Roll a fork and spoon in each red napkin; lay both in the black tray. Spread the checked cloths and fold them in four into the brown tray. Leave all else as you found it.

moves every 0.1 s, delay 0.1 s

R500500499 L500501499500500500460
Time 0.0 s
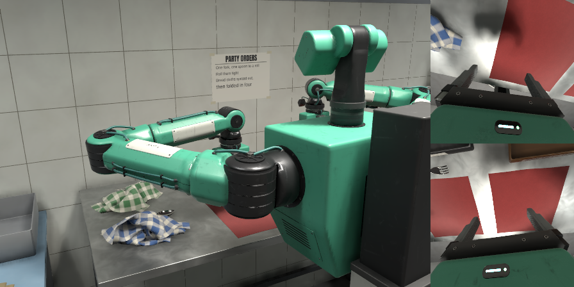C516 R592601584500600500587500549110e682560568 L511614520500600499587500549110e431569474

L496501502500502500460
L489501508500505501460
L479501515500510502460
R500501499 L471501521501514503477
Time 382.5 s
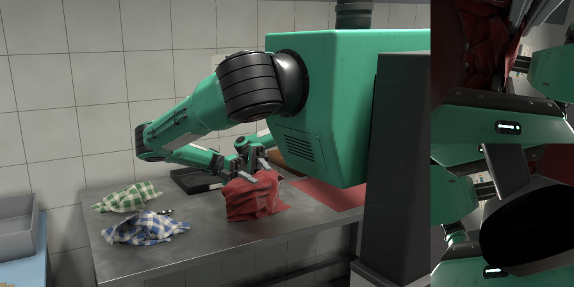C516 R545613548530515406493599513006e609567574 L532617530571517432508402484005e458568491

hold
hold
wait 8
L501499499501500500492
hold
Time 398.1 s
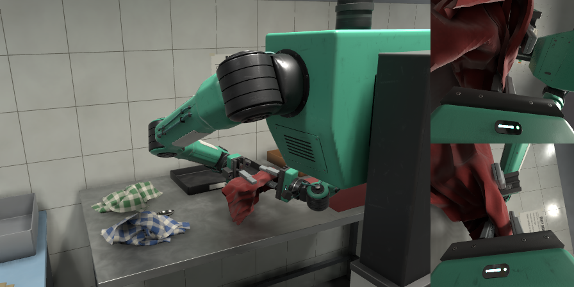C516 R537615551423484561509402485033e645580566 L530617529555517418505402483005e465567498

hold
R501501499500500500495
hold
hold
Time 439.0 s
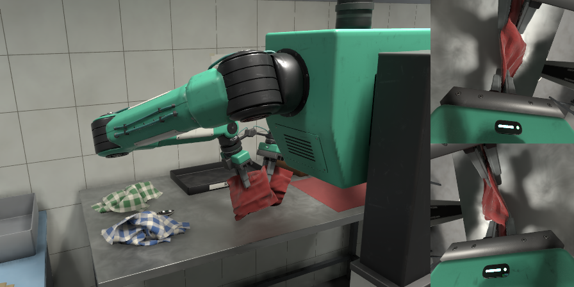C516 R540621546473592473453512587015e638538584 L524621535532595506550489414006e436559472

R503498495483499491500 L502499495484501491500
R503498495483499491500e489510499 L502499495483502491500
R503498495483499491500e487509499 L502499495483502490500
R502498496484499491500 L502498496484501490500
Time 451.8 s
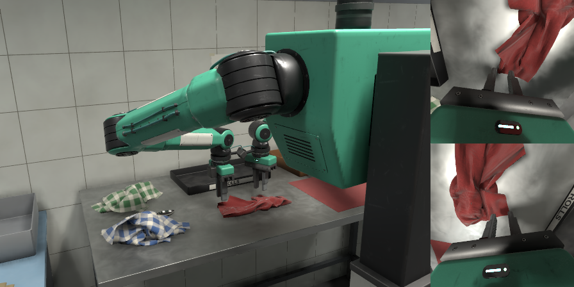C516 R539636566500600500426500567026e618536584 L503636545500600501541500409026e441560478

R500507500 L500507500500502500500
R501511499500499500500 L499511500500503500500
R501513499 L499513500500503500500
R500514498500499500500 L499513501500504500500
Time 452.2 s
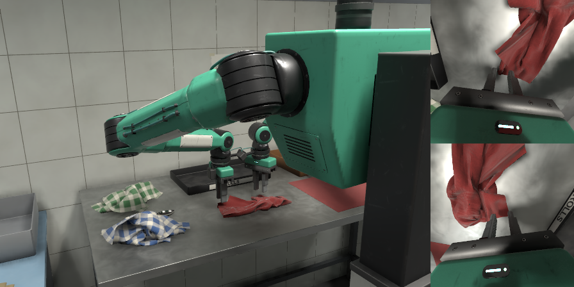C516 R539638566500600500425500567026e618538584 L502639546500600500539500408026e442561478

R500513498500498500500e495504499 L499513501500504500500
R501511499 L499511501501503500500
R501508500 L500508500501502501500
L500504499
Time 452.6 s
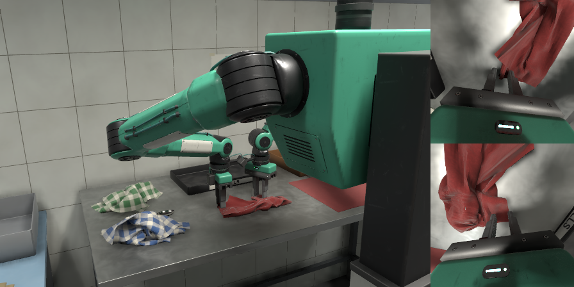C516 R539643566500600500424500565026e616540584 L502644546501600500534500406026e443563478

hold
hold
R500502499500500500497 L500502499500500500497
R501502499500500500496
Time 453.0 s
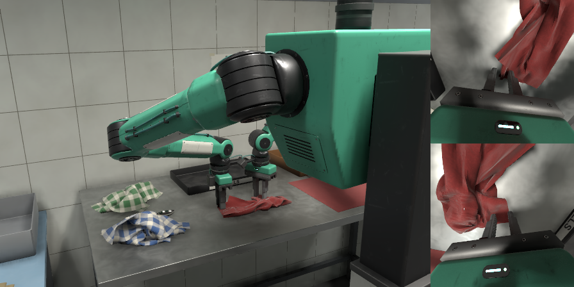C516 R539644566500600500424500565026e616541584 L502645546500600501533501406026e443563479

hold
R501502499500500500497 L500501499500500500497
hold
R501502499500500500497 L500502500500500500497
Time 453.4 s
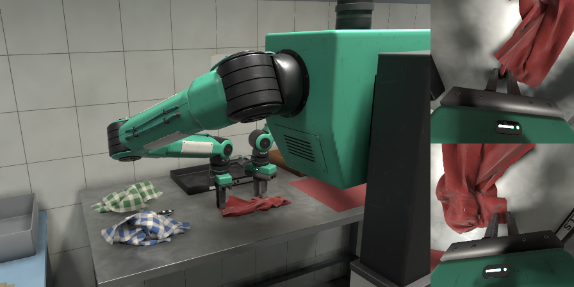C516 R539644566500600500424500565019e616541584 L502645546500600501533501406020e443563478

hold
R501502499500500499497 L501501499500500500497
hold
R501502499500500500497 L500502499500500500497
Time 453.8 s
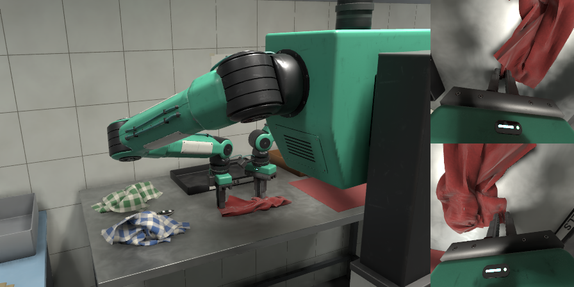C516 R539644566500600500424500565013e616541584 L502645546500600500533500406014e443563479

hold
R501502499500499500497 L500501500500500500497
hold
R501502499500500500497 L500502499500500500497
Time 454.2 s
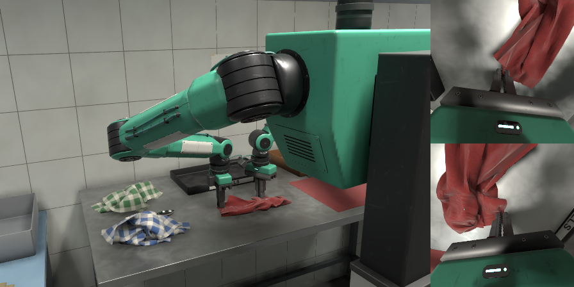C516 R539644566500600500424500565005e616541584 L502645546500600500533500406007e443563479

hold
hold
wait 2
R501502499500500500508
hold
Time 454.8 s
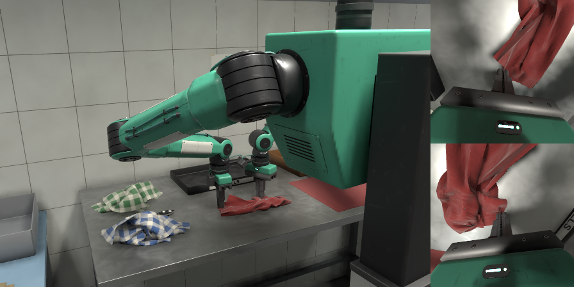C516 R539644566500600500424500565002e616541584 L502645546501600500533500406002e443563478

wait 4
R501502499500500499506
hold
R500502499500500500500
hold
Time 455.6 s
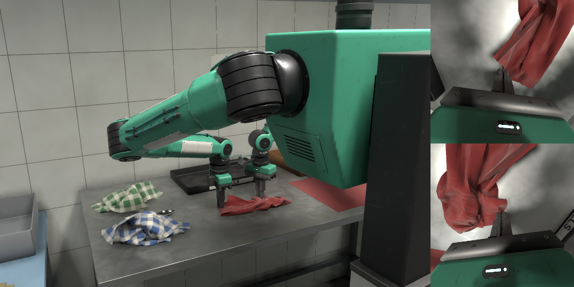C516 R539644566500600500424500565002e616541584 L502645546500600500533500406002e443563478

hold
R501498500500502500500 L499498500
R501494502500504500500 L498494501500499501500
R501488505500505500500 L497488502501498501500
R501483506500507500500 L497483502501498500500
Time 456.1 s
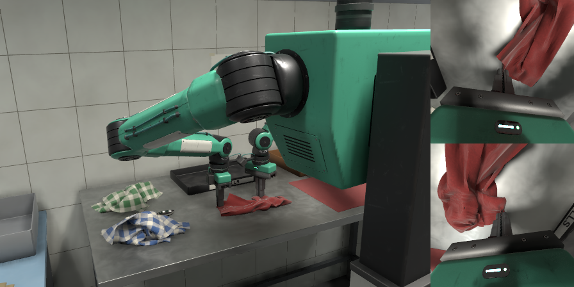C516 R539642567500600500426500568002e617540584 L501643547500600500534500406002e443563479

R503482507500508500500 L496482502500498500500
R504483506500507500500 L496483502500498500500e496488502
R506483506500507500500 L495483503500498500500
R507483506500508500500 L494483503500498500500
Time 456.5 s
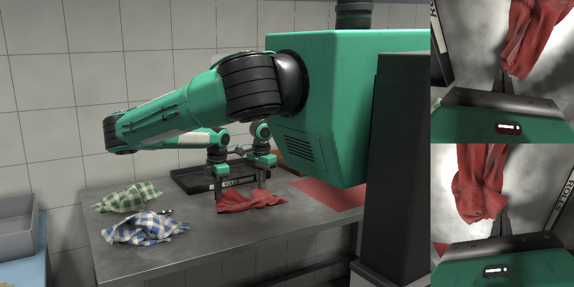C516 R540635569500600500433500574002e620536585 L500636548500600501537501407002e441559479

R507483507500508500500 L495483502500498500500
R507484506500508500500e507488501 L495483503500498500500
R507483506500508499500 L495483503500498500500
R507484506500507499500 L495484503
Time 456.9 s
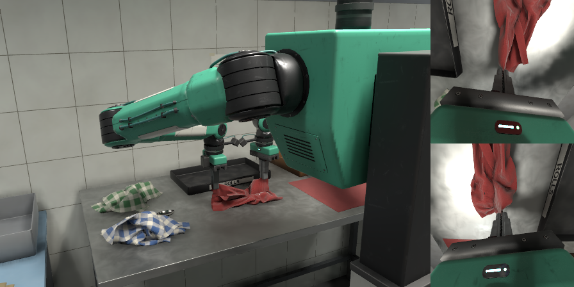C516 R543627573500600500444500583002e625532585 L497627550500600501540501408002e439555478

R505487505500506500500 L496488502500499500500
R504490503500505500500 L497490501
L499495500500499500500
R501499500
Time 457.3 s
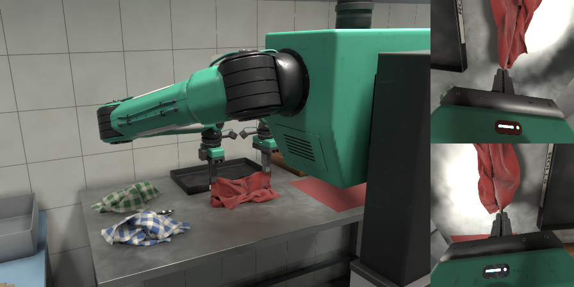C516 R546621575500600499451501587002e629528585 L495622551500600501541501409002e438552478

hold
hold
hold
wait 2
R501497500501501500500 L500498499
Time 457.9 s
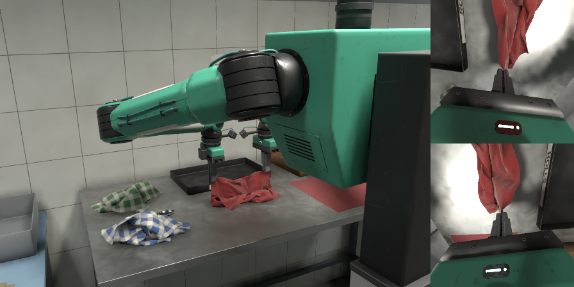C516 R546621575500600499451501587002e629528585 L495622551500600501541501409002e438552478

R503494500 L499494499
R505489501500502501500 L498489499
R506487501500503501500 L498486499
R506486501500503500500 L498485499
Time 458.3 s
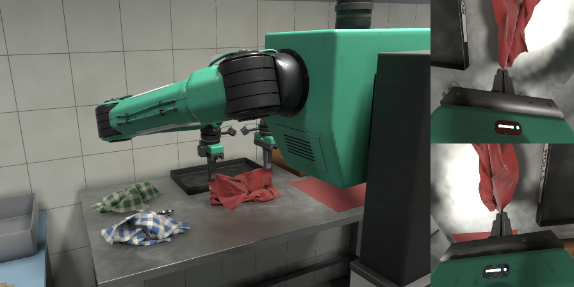C516 R547618576500600500453500588002e631526585 L495619551500600501541501409002e438550478

R506486501500503499500 L498485499
R506485502500503499500 L498485498
R506485501500503500500 L498485498
R506486500500502500500 L498485498
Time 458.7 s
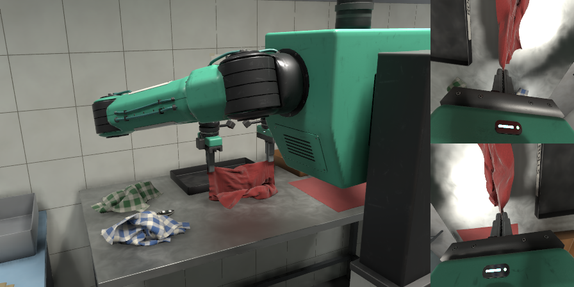C516 R549611577500600500457500590002e634523585 L493612551500600501541501409002e436547478

R504485500500501500500e505490499 L499484498
R502485500e504489499 L499485498e498489501
R502485499e504492499 L499485498
R503484499e504491499 L499484498
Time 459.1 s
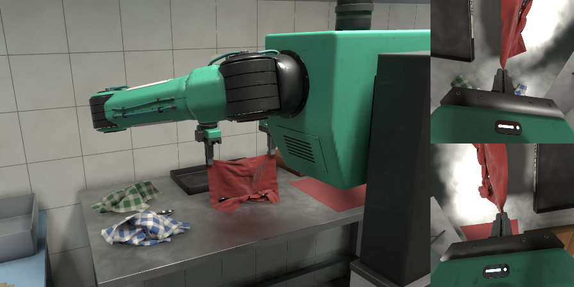C516 R551606577500600500458500591002e637519585 L493606550500600501541501409002e435544477

R503485499 L499486497
R502484500 L499484498
R502485499 L500486497
R502488498 L500488498
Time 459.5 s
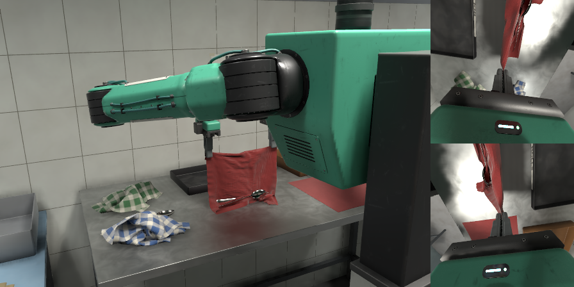C516 R552598577500600500458500591002e640516584 L492599550500600501541501409002e434540477

R502491499 L500492499
L500496499
R500499499
hold
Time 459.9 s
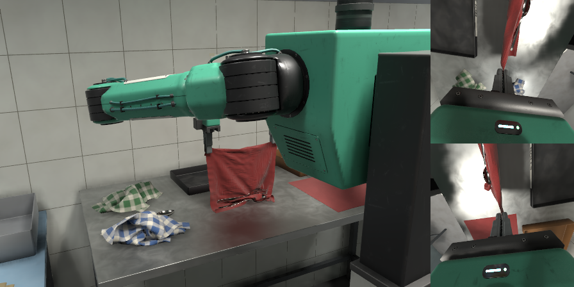C516 R552594577500600500458500591002e641514584 L492595550500600501541501409002e433538477

hold
hold
hold
hold
